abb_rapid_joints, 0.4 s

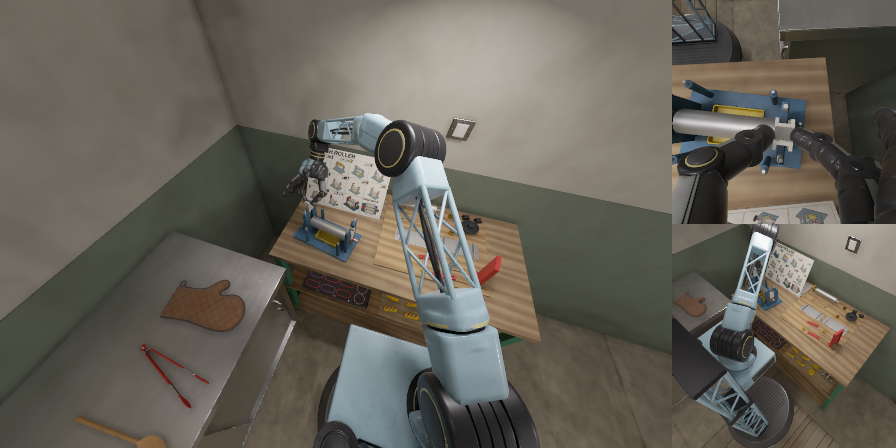R joints -23 60 27 61 -1 80 -40, 639 546 1073, -46 8 -88, 15 99 1, 16, tips 0 -22 176, 30 101 173, 0 17 178, -30 102 173. Torso joints 631. Base. Head 17 52. Camera 13 249 1774, 59 17 -79, 29 -96 1
MoveAbsJ [-23.0,59.9,26.6,61.0,-0.9,80.3,-40.3], vmax, fine, tool0;
g_MoveTo 15.6;
Set_thumb [0.0,-22.0,175.9];
Set_index [30.3,101.2,172.9];
Set_middle [0.0,16.9,177.9];
Set_ring [-30.3,101.8,173.0];
Set_torso [630.7];
Set_base [0.0,0.0,0.0];
Set_head [16.6,51.6];

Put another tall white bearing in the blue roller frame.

MoveAbsJ [-22.9,60.1,26.5,61.3,-1.0,79.9,-40.4], vmax, fine, tool0;
g_MoveTo 0.6;
Set_thumb [0.0,-17.1,174.5];
Set_index [30.3,100.3,173.9];
Set_middle [0.0,10.4,175.6];
Set_ring [-30.3,100.9,173.4];
Set_head [16.5,51.6];
